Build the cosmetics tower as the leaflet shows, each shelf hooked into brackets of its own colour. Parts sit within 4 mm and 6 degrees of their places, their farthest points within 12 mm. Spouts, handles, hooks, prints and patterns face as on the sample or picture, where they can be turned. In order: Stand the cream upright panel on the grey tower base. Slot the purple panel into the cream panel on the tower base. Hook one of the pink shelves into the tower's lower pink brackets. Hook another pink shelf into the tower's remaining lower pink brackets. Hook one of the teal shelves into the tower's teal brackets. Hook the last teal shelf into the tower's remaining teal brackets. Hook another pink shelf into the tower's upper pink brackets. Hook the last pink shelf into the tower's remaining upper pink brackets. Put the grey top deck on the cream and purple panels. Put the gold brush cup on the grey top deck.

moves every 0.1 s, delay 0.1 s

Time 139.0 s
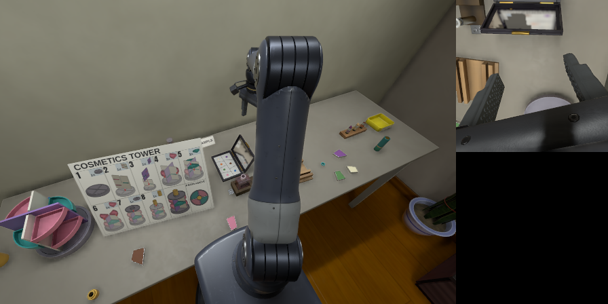C552 R532636400498599490435506576070e531541326

R545525529502504499500
R544526528502503499500
R543528528502503499500
R542528527501503499500
R542529527501503499500
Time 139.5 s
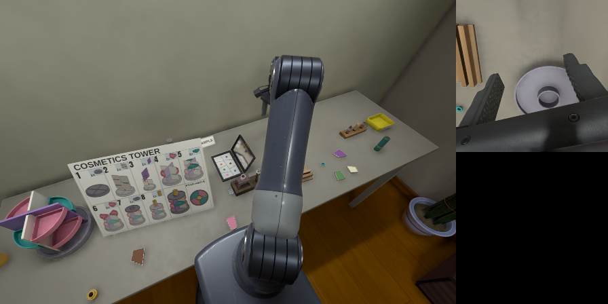C552 R555651415498600492441505580070e542556341

R542530526502503499500
R539531525502504499500
R538533524502506499500
R532532520503507499500
R526530516504508499500
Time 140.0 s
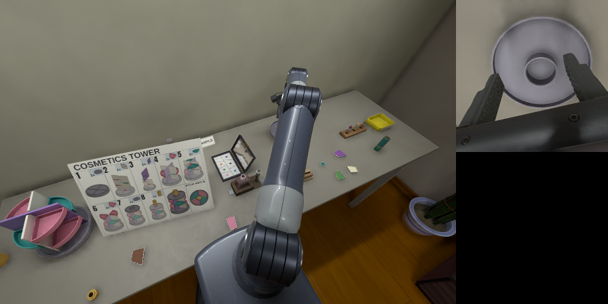C552 R577668429499600494448504585070e554581354

R515523510504508499500
R508516505503507499500
R503507502
hold
hold
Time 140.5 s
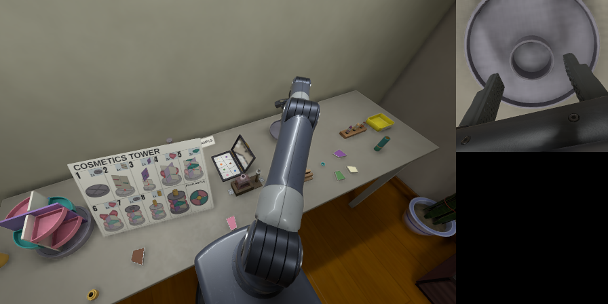C552 R584678433500600499457501590070e558593357

hold
hold
hold
R498499499
hold
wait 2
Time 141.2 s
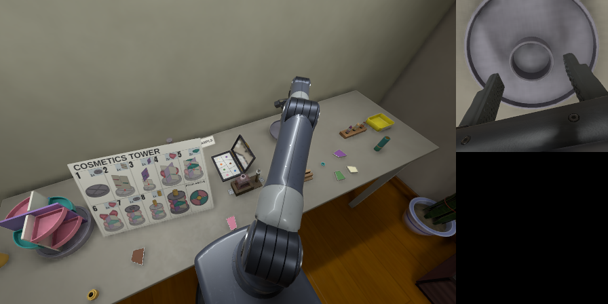C552 R583678433500600499457501590070e558593357

R499504498
R499510498
R499516499
R500518499
R500514499
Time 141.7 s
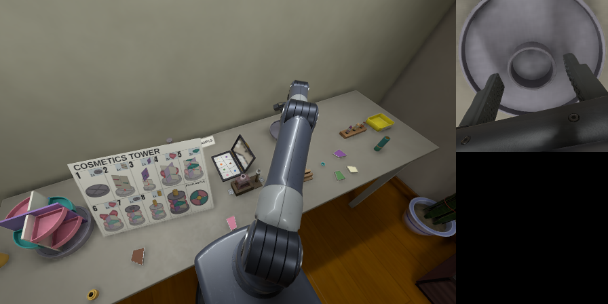C552 R583685433500600499457501590070e558596357

R500509499
R500504499
hold
R500499499
R500499499500500500475
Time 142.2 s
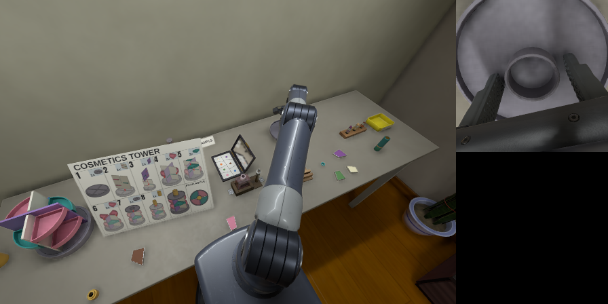C552 R583687433500600499457501590070e558598358

hold
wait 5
R499499499500500500490
hold
hold
hold
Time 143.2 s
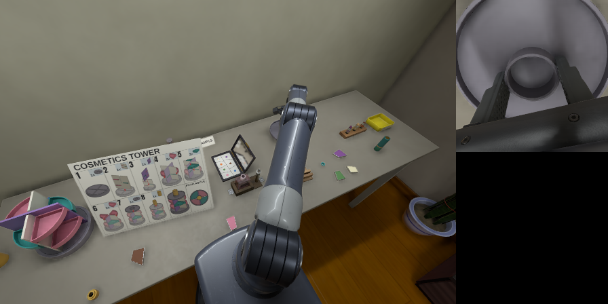C552 R583687433500600499457501590053e558598358

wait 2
R500492499
R500485499
R500475498501500498500
R498467495502500495500
R491461486503500493500
R485459476504500491500
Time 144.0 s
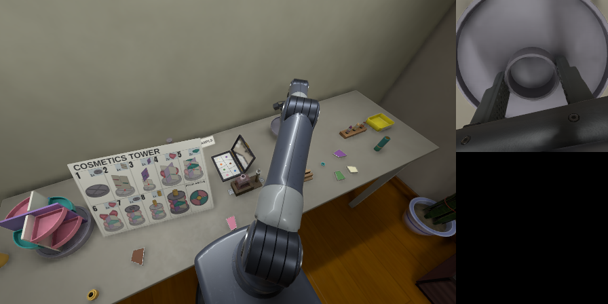C552 R582678432503600500457501590053e557589356

R480463468504501491500
R477470464504500491500
R475476460503500491500
R473480459503500491500
R472481458503500491500
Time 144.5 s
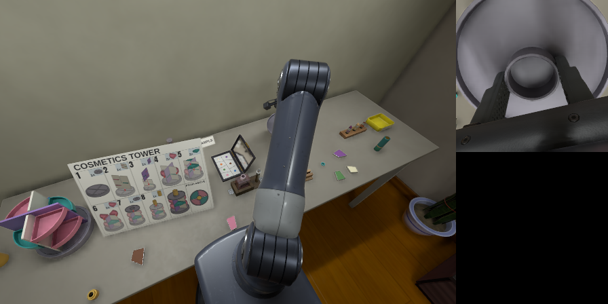C552 R571659414522597509457501590053e542552337

R473482458503500492500
R472481458504500492500
R472481458504501491500
R473481459503501491500
R473481459503500491500
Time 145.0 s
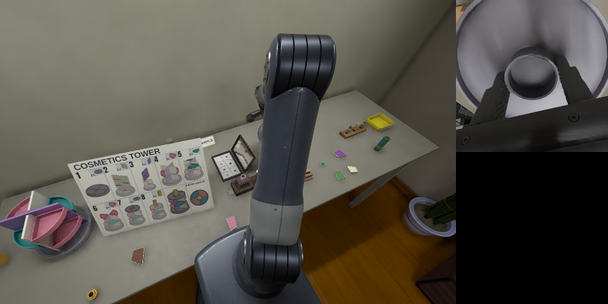C552 R556649392537591516458501591053e531536318

R473482459503500492500
R473482459503500492500
R474481459504500491500
R474481459504501491500
R473481459503501492500
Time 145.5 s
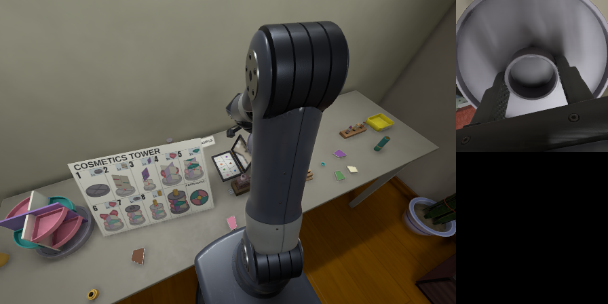C552 R541639370552582523457501590053e524528297

R473481461503500492500
R473481460503500491500
R473481459503501491500
R476483463503501492500
R478484467502501493500
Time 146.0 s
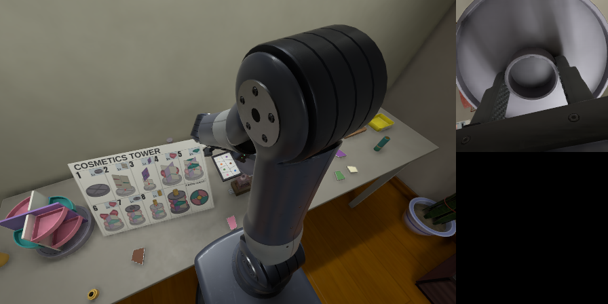C552 R528629351563572528457502590053e523525284

R484488477501501495500
R491493486500501497500
R496497493
R499499498500500500500
hold
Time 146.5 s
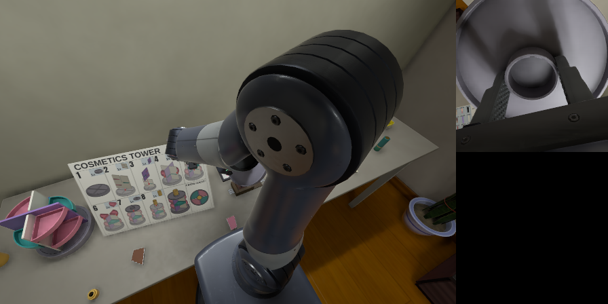C552 R520624340569566530458502591053e523525280

hold
hold
hold
R501501501
hold
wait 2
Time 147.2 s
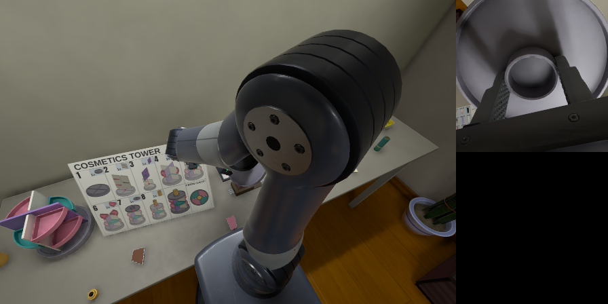C552 R520624340569566530458502591053e523525280

B500503500
B500512500
B500524500
B500537501
B500548501
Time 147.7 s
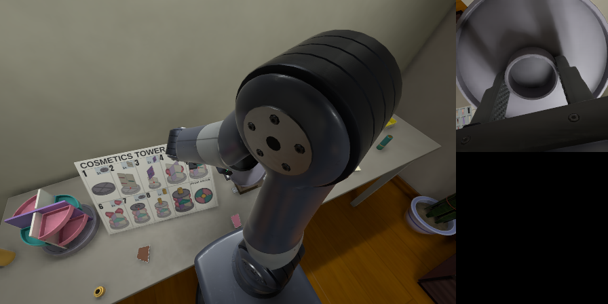C552 R520624340569566530458502591053e524525281

B500556501
B500560500
B500563500
B500563501
B500559501
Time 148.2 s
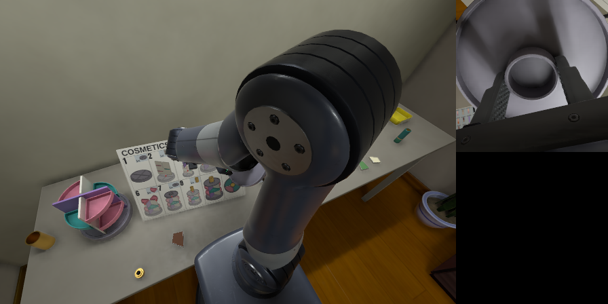C552 R520624340569566530458502591053e523525280

B500556501
B500548501
B500537501
B500526500
B500514500
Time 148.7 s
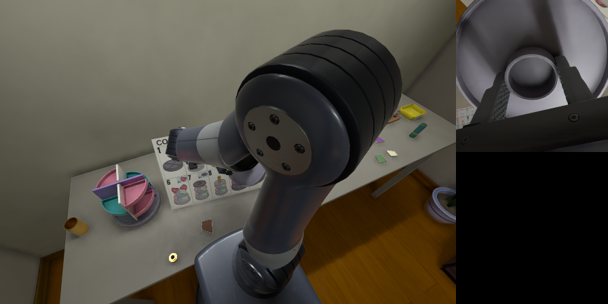C552 R521624340569566530458502591053e524525280

hold
hold
hold
hold
hold
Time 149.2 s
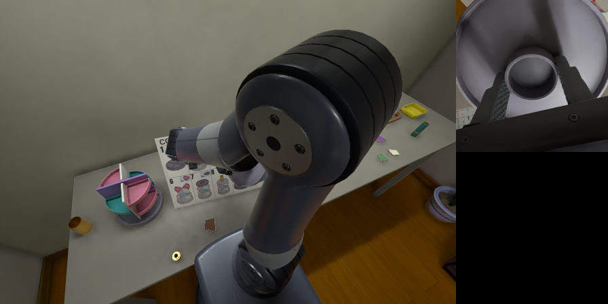C552 R520624340569566530458502591053e523525280

hold
R500500500
R495500500500500501500
R488500499500501503500
R476500498499502506500
R465500497499502509500
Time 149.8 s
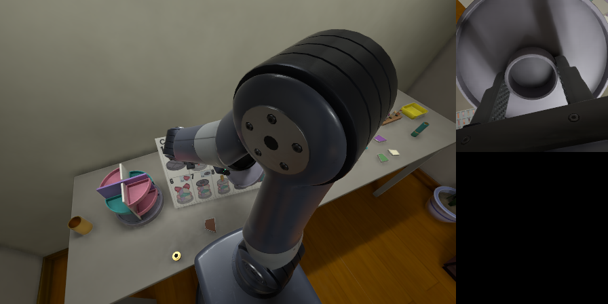C552 R518624340568567530459501591053e522525280

R457500497499503510500
R451500496498504511500
R449500496498504512500
R450500496498503512500
R450500496497503512500
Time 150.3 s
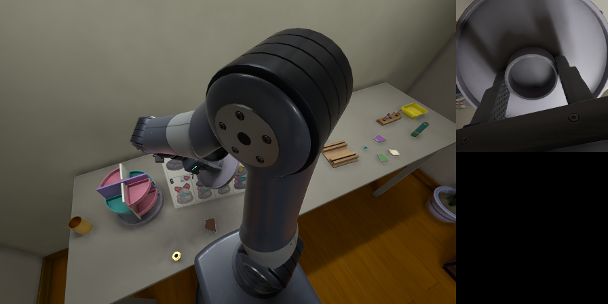C552 R491624337554581524465496594053e515526284

R450499496497504512500
R449499496498505512500
R449499496498505512500
R448499496497504512500
R449499496497504512500
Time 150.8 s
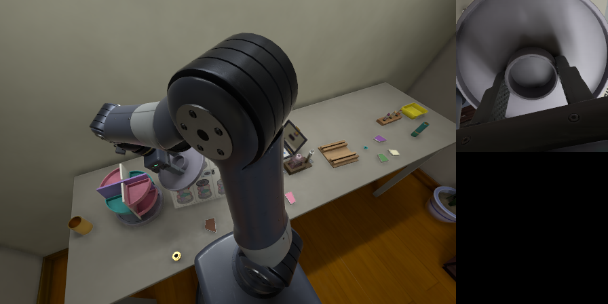C552 R464624335537591516474494596053e505529288

R449499496497505512500
R450499496496505512500
R449500496496504512500
R450501497496505512500
R451504497496505512500
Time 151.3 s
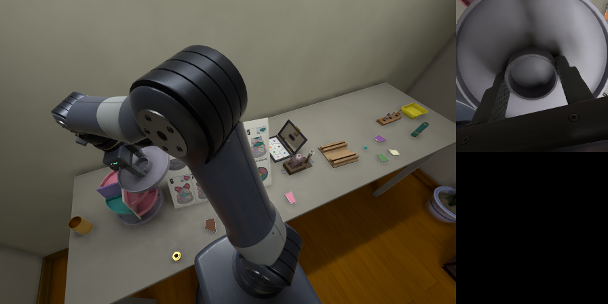C552 R438625333520598508482496598053e496533291

R455508497496505512500
R466514497497504510500
R480518498497503508500
R491517499498502505500
R498514500
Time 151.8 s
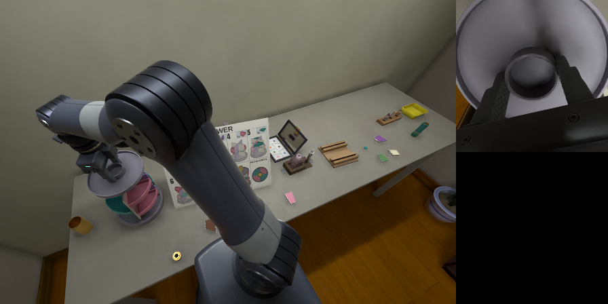C552 R417632331501600500491500600053e486539296

R501507500500501501500
R501501500
hold
hold
hold
R502499500
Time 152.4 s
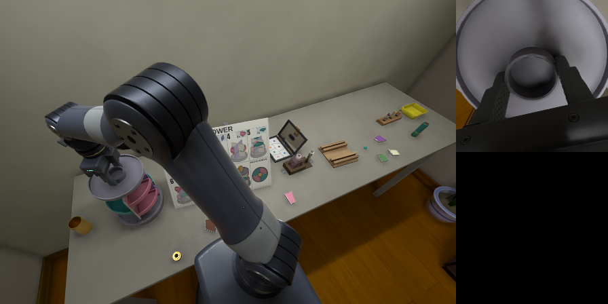C552 R417635331500600500492500600053e486539296

R502498500
R502498500
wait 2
R502504499
R502510499500499500500
R501512499
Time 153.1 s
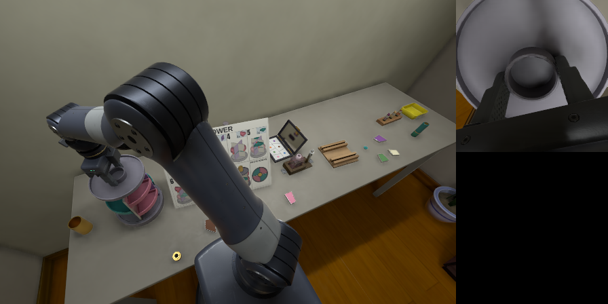C552 R417637331500600500492500600053e485540296

R500510500
R501508500
R501508500
R501508500
R501507500
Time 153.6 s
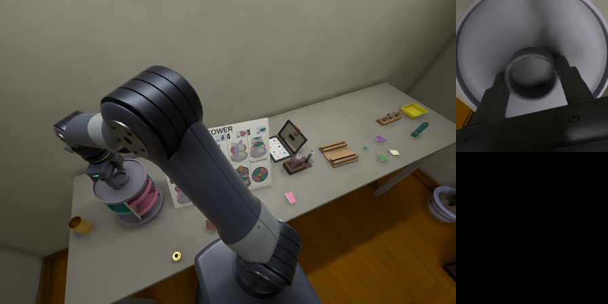C552 R417642331500600500491500600053e484541297

R502507500
hold
hold
R502503500
R502500500500500500512
R502499500
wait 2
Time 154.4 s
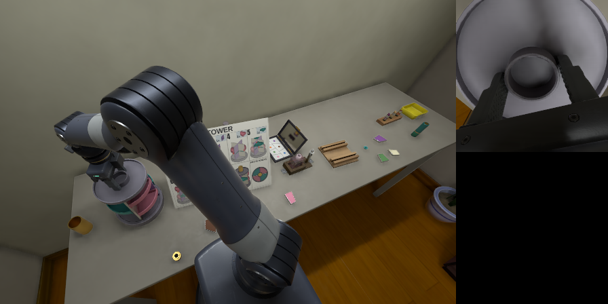C552 R417642331500600500491500600063e484541297

hold
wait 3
R501498500
R501493500
R501486499
R500479498
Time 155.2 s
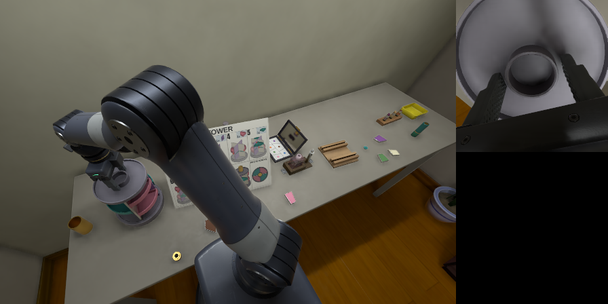C552 R417640331500600500491500600065e484540297

R496475497
R485479492500499500500
R473487485500498500497
R462496479
R456502476500498500500
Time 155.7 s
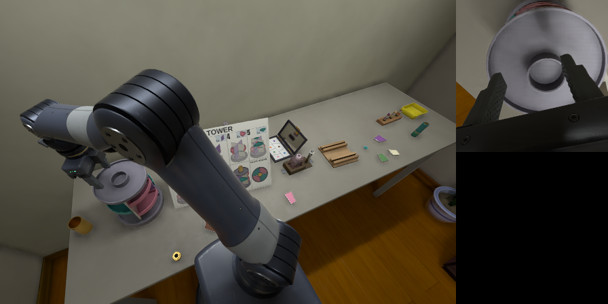C552 R408630326501600500490500599062e483540295

R454507474
R454511475500498501500
R457518477500498501500
R461524478499498500500
R467530481499498500500
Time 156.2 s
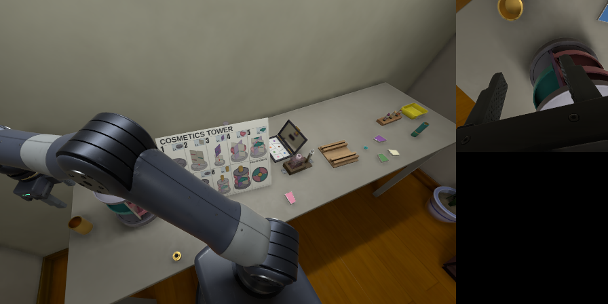C552 R384637313501600500486500599062e465554292

R475534486500498501500
R482537491
R488537494500499501500
R494538496
R497538498500499501500
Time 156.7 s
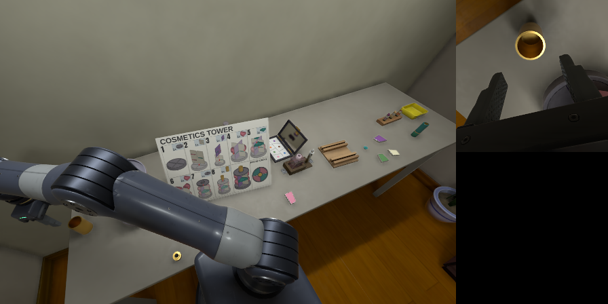C552 R372659306501600500484501599062e452573290

R499529499
R500517500
R501507500
hold
hold
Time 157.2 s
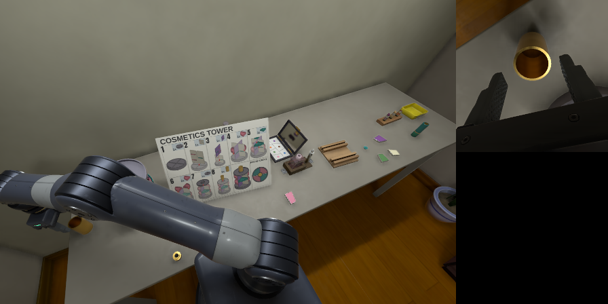C552 R372668306500600500483500599062e449577291

R502506499500499500500
R502514499
R502520500
R502523500
R502520500
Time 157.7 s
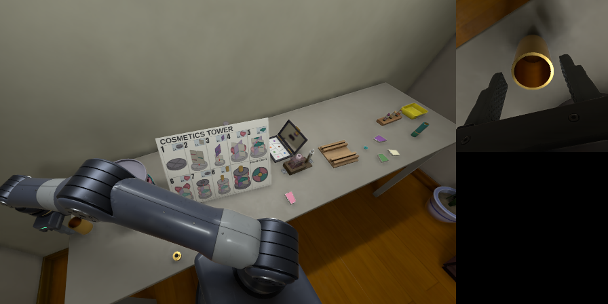C552 R372677306501600500482501598062e448581291

R501512500
R501505500
hold
hold
R501499500500500500475
hold
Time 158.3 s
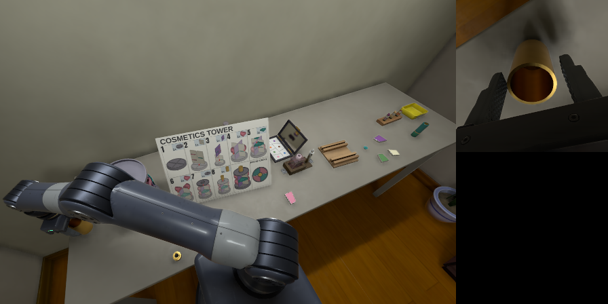C552 R372680306501600500482501598061e447583291

hold
hold
hold
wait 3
R501492499
R501484499
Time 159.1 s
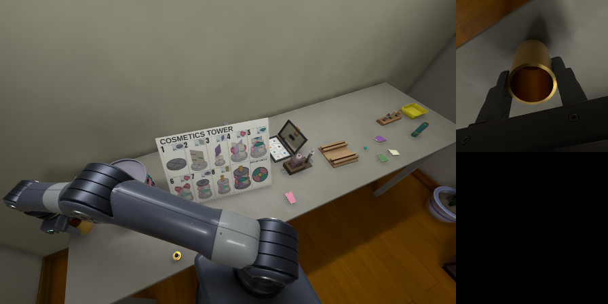C552 R372680306501600500482501598045e447583291

R501473500
R502463500
R503452500
R504447501
R508445503
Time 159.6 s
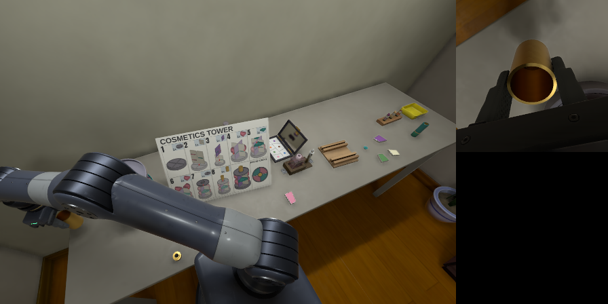C552 R373658306500600500482500598045e452572290

R513447506
R519449509
R526452513
R531459516
R536462519
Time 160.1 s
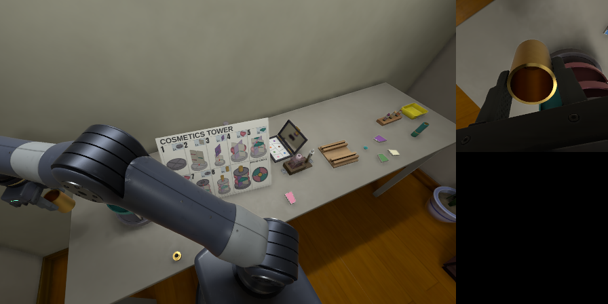C552 R383632313500600500482501598045e464555291

R540467520
R543471522
R544475523
R544477523
R541482522
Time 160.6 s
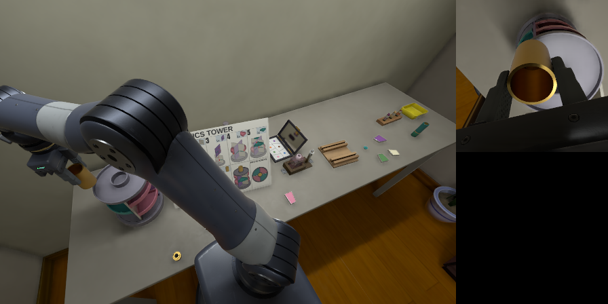C552 R405617325500600499482501598045e483540293

R537489519
R525501513
R515510508
R507515503
R503514501
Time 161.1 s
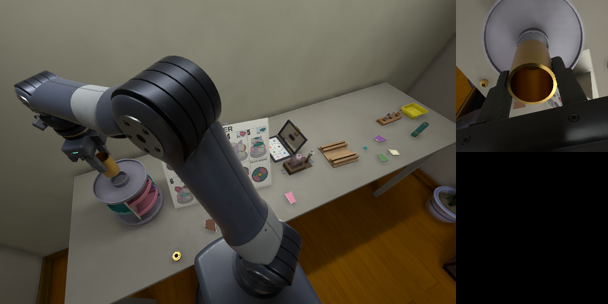C552 R417618331501600499482501598045e490536294

hold
R501502500
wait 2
R501504499
R502510499
R502512499
